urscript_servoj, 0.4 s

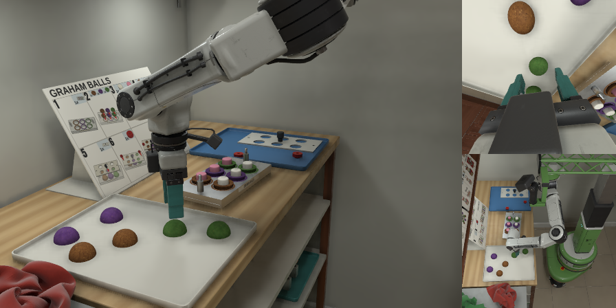R joints -101 83 119 109 -72 -65 -53, 572 268 66, 0 0 -100, 64 -77 0, 64. Torso joints 543. Base. Camera 128 958 448, 39 -86 -32, -91 -41 -1
servoj([-1.7625, 1.4427, 2.0827, 1.8971, -1.2643, -1.1365, -0.9251])
rq_move(80)
set_torso([0.543])
set_base([0.000, 0.000, 0.0000])

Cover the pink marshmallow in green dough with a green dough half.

servoj([-1.7604, 1.4365, 2.0863, 1.8907, -1.2562, -1.1334, -0.9260])
set_base([0.000, 0.000, -0.0002])
